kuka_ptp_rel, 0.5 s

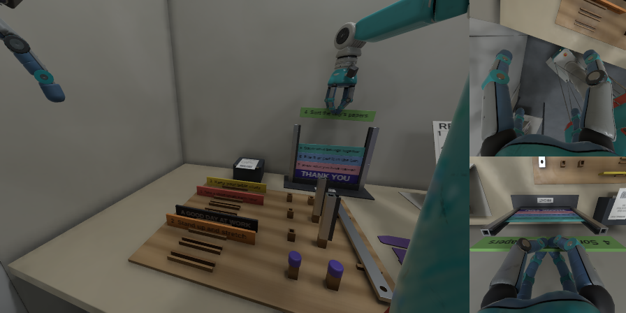R joints 58 112 -67 67 112 -88 -10, 302 -735 294, 3 0 -100, 95 -31 3, 6, tips 0 -9 123, 9 0 122, 0 10 123, -11 0 122. L joints 101 27 -65 87 -78 100 -8, 419 6 325, 0 0 -100, 0 -100 0, 126, tips 0 73 123, 73 0 123, 0 -73 123, -73 0 123. Torso joints 452. Base. Head -46 17. Camera 142 -67 311, 66 -68 -30, -72 -70 0

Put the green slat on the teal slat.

R: PTP_REL {A1 -1.15, A2 -0.11, A3 -1.09, A4 0.49, A5 0.91, A6 2.10, A7 0.03}
R: GRIP(0.0)
L: PTP_REL {A1 0.01, A2 -0.04, A3 -0.01, A4 -0.05, A5 -0.01, A6 0.00, A7 -0.01}
